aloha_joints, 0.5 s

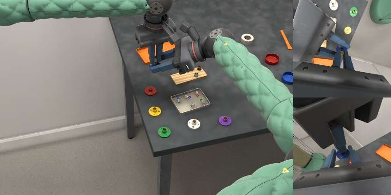R joints 92 38 -101 83 -23 65 -88, 840 -54 157, -33 83 -45, 93 37 0, 38. L joints 93 20 -87 86 92 -94 114, 839 -52 181, 0 1 -100, -74 68 1, 9. Torso joints 580. Camera -11 -457 1019, 61 31 -73, 45 -89 0
[1.627, 0.342, -1.520, 1.495, 1.608, -1.643, 1.983, 0.08, 1.609, 0.659, -1.761, 1.444, -0.395, 1.140, -1.543, 0.35, 0.580]

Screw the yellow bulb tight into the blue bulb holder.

[1.615, 0.345, -1.518, 1.500, 1.597, -1.635, 0.878, 0.06, 1.601, 0.657, -1.764, 1.443, -0.399, 1.135, -1.551, 0.00, 0.589]
